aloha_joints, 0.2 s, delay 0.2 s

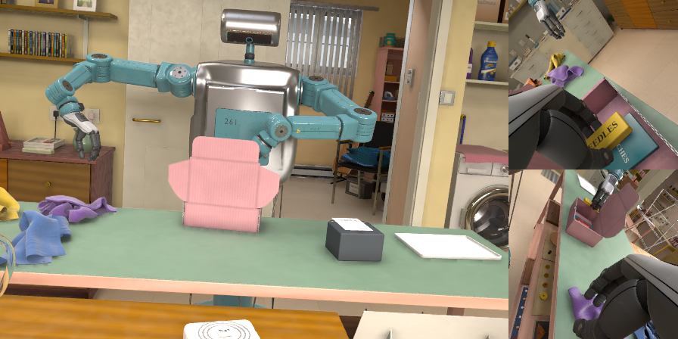R joints 45 98 -55 96 134 -61 -80, 368 -467 156, 1 2 -100, 44 90 2, 29, tips 15 25 124, 22 69 125, 4 70 125. L joints 79 32 -85 102 89 -54 -26, 430 22 112, 0 0 -100, 0 100 0, 25, tips 16 -26 124, 22 -66 125, 4 -65 126. Torso joints 306. Base. Camera 1995 152 460, -98 -5 -18, -7 99 8
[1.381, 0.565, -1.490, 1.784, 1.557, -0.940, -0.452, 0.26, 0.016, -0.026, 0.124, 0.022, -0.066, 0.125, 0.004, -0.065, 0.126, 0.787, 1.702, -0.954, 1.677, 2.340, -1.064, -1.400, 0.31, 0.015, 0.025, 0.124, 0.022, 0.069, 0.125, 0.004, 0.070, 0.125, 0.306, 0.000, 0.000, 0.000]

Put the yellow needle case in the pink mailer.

[1.264, 0.527, -1.519, 1.656, 1.517, -0.863, -0.572, 0.11, 0.017, -0.042, 0.119, 0.021, -0.057, 0.122, 0.005, -0.057, 0.123, 0.807, 1.515, -0.897, 1.746, 2.256, -1.031, -1.298, 0.31, 0.016, 0.024, 0.124, 0.022, 0.069, 0.125, 0.004, 0.070, 0.125, 0.306, 0.000, 0.000, 0.000]
